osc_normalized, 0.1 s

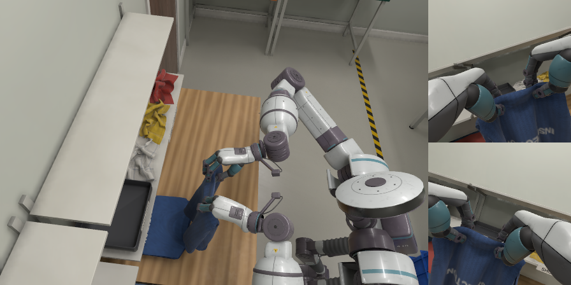R 687 -51 1203, 51 32 -80, 84 0 54, 2, tips 23 48 151, 30 70 153, 6 71 153. L 686 60 1199, 51 -31 -80, -85 -1 -53, 2, tips 22 -49 152, 29 -71 154, 6 -70 154. Base. Camera 691 511 2194, 0 -59 -81, -99 -10 7

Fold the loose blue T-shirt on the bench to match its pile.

[0.000, 0.000, 0.000, 0.000, 0.000, 0.000, 1.00, 0.000, 0.000, 0.000, 0.000, 0.000, 0.000, 0.000, 0.000, 0.000, 0.000, 0.000, 0.000, 0.000, 0.000, 0.000, 1.00, 0.000, 0.000, 0.000, 0.000, 0.000, 0.000, 0.000, 0.000, 0.000, -0.005, 0.000, 0.000]
